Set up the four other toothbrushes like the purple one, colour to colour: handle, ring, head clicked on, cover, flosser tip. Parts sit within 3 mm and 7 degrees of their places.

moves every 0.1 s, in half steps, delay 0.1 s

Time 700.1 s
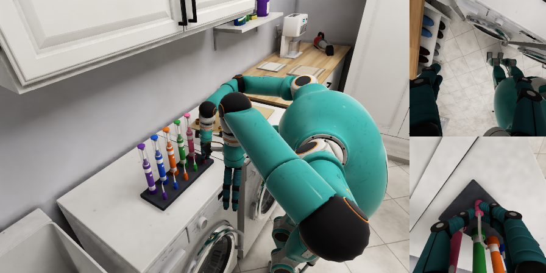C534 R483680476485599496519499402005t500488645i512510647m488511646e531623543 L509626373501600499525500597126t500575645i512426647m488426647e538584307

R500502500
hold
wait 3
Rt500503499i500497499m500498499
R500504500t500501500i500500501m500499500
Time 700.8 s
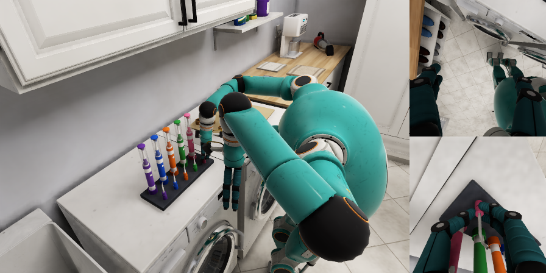C534 R483680476485599496518499402005t500488645i512509647m488511646e531623543 L509626373501600499525500597126t500575645i512426647m488426647e538584307

Rt500498500i500502500m500502500
Rt500497500i500503500m500503500
Rt500496500i500505500m500504500
Rt500492500i500512501m500509500
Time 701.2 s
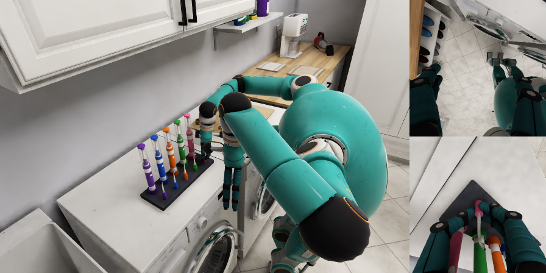C534 R483681476485599496518498402008t500486645i512510646m488513646e531623543 L509626373501600499525500597126t500575645i512426647m488426647e538584307

Rt500492500i500516501m500510500
Rm500506500
Rt500497500i500504500
hold
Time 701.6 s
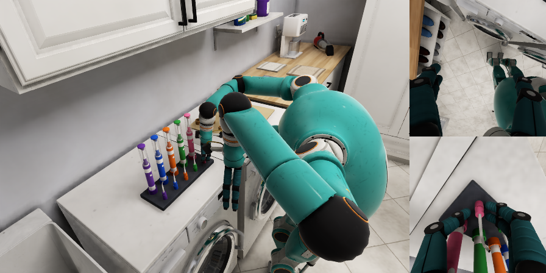C534 R483681476485599496518499402029t500478645i512524647m488522646e531624543 L509626373501600499525500597126t500575645i512426647m488426647e538584307

Ri500498500
hold
hold
hold
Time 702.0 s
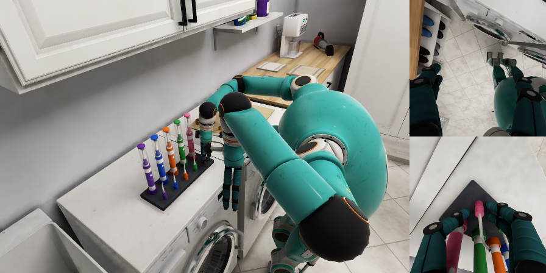C534 R483681476485599496518499402029t500477645i512523647m488522646e531624543 L509626373501600499525500597126t500575645i512426647m488426647e538584307

R500486500t500495500i500504500m500505500
R500468500t500487500i500513500m500513500
R500442500t500485500i500515500m500515500
R500422500
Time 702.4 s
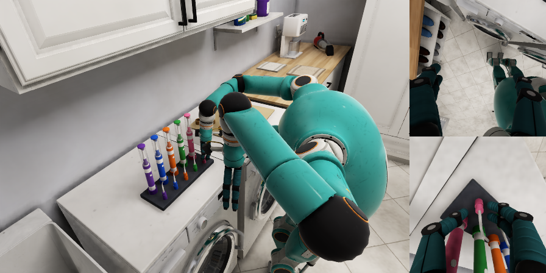C534 R483677476485599496518499402038t500472646i512527647m488527646e530622543 L509626373501600499525500597126t500575645i512426647m488426647e538584307

R502416499
R506424498
R523432494498498501500
R545440489500494503500e512462511
